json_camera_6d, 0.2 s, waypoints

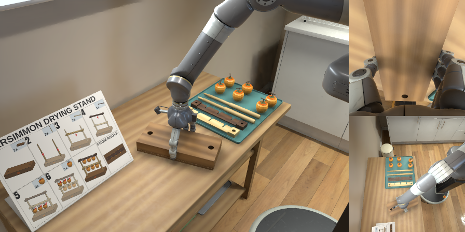R 22 105 1188, 0 81 58, 34 -55 76, 134, tips 0 -80 177, 30 78 179, 0 78 178, -30 78 178. Camera 1622, 1 -81 -58
{"arm": {"position": [0.022, 0.105, 1.188], "rotation": [-0.941, -0.199, 0.275, 0.339, -0.549, 0.764], "gripper": 0.134, "thumb": [0.000, -0.080, 0.177], "index": [0.030, 0.078, 0.179], "middle": [0.000, 0.078, 0.178], "ring": [-0.030, 0.078, 0.178]}}

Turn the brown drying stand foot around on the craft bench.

{"arm": {"position": [0.012, 0.092, 1.196], "rotation": [-0.892, -0.267, 0.365, 0.452, -0.518, 0.726], "gripper": 0.119, "thumb": [0.000, -0.047, 0.180], "index": [0.030, 0.058, 0.182], "middle": [0.000, 0.057, 0.181], "ring": [-0.030, 0.057, 0.181]}}
